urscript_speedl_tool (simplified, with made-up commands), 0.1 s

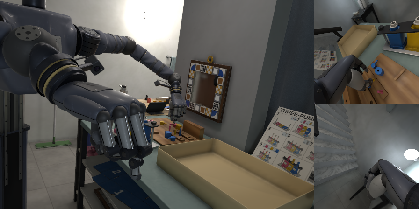R -11 161 302, 38 90 -19, 80 -43 -43, 0, tips 21 44 80, 18 47 124, 6 44 75, -10 40 66, -22 39 60. L 128 356 1262, -1 100 -1, -27 1 96, 12, tips 15 -28 124, 15 -66 126, 6 -44 74, -10 -40 66, -21 -39 60. Base. Camera 456, 3 22 97, 99 -12 0

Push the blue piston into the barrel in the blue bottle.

right: speedl(in_tool([0.000, 0.000, 0.000, 0.00, 0.00, 0.00]), a=5)
right: rq_move(255)
right: set_thumb([0.000, 0.000, 0.000])
right: set_index([0.000, 0.000, 0.000])
right: set_middle([0.000, 0.000, 0.000])
right: set_ring([0.000, 0.000, 0.000])
right: set_little([0.000, 0.000, 0.000])
left: speedl(in_tool([-0.150, 0.017, 0.074, -0.01, 0.01, -0.24]), a=5)
left: rq_move(223)
left: set_thumb([0.000, 0.000, 0.000])
left: set_index([0.000, 0.000, 0.000])
left: set_middle([0.000, 0.000, 0.000])
left: set_ring([0.000, 0.000, 0.000])
left: set_little([0.000, 0.000, 0.000])
set_base([0.000, 0.000, 0.00])
